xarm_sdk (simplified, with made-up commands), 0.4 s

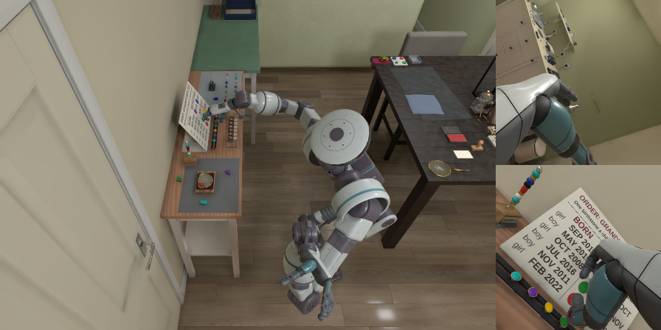R 612 -693 88, 34 -28 -90, 93 -6 37, 19, tips 24 30 133, 25 86 136, 9 54 93. L 523 553 419, 77 62 17, 61 -79 11, 119, tips 21 13 152, 30 -130 154, 6 -130 154. Base. Camera 768 845 1434, -16 -63 -76, -97 25 -1
right.set_servo_cartesian([612.3, -693.2, 88.1, 157.4, 13.9, 80.9])
right.set_gripper_position(138)
right.move_thumb(24.5, 30.5, 133.3)
right.move_index(25.1, 86.1, 135.6)
right.move_middle(8.5, 54.3, 92.9)
left.set_servo_cartesian([522.7, 553.2, 418.7, 32.0, -78.2, -173.9])
left.set_gripper_position(850)
left.move_thumb(21.3, 13.5, 151.9)
left.move_index(29.9, -129.6, 153.6)
left.move_middle(5.8, -130.1, 154.5)
base.move(0.0, 0.0, 0.0)

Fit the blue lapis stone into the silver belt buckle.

right.set_servo_cartesian([575.9, -809.3, 88.3, 164.5, 12.9, 82.3])
right.set_gripper_position(139)
right.move_thumb(24.0, 30.7, 133.3)
right.move_index(25.0, 85.6, 135.5)
right.move_middle(8.5, 54.2, 92.6)
left.set_servo_cartesian([522.7, 553.2, 418.8, 32.2, -78.2, -173.9])
base.move(0.1, 0.1, 0.0)
